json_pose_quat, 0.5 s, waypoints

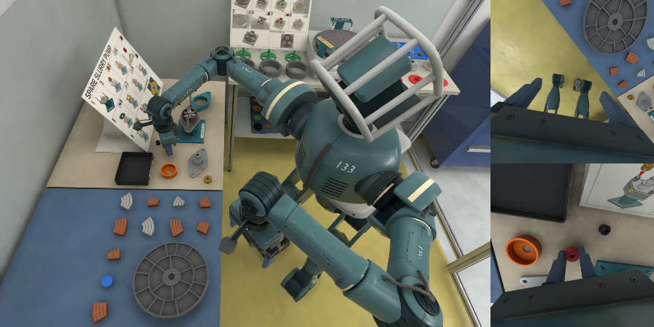R 366 -471 27, -1 0 -100, -25 -97 0, 24. L 413 56 247, 0 0 -100, 0 -100 0, 110. Base. Camera 627 235 889, -42 -45 -79, -79 61 8
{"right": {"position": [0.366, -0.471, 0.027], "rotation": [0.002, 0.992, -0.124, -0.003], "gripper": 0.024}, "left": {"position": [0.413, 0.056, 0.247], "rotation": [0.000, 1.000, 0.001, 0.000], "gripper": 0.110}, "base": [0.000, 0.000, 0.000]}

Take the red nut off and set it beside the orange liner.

{"right": {"position": [0.365, -0.471, 0.010], "rotation": [-0.002, 0.992, -0.123, -0.002], "gripper": 0.000}}
